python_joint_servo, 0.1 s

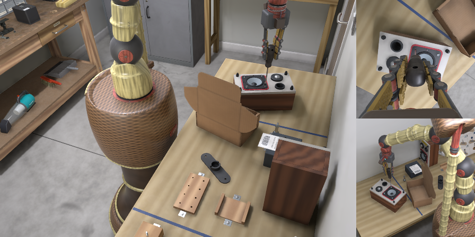R joints -29 8 26 88 0 58 82, 527 270 273, 0 -1 -100, -80 -60 1, 29. Torso joints 286. Base. Camera 692 -876 935, -35 66 -66, 91 41 -7
arm.servo_j([-0.500, 0.145, 0.449, 1.544, -0.007, 1.008, 1.428])
arm.gripper.move(0.029)
torso.move(0.286)
base.move(0.000, 0.000, 0.000)

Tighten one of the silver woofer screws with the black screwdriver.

arm.servo_j([-0.501, 0.146, 0.453, 1.546, -0.010, 1.002, 1.973])
arm.gripper.move(0.021)
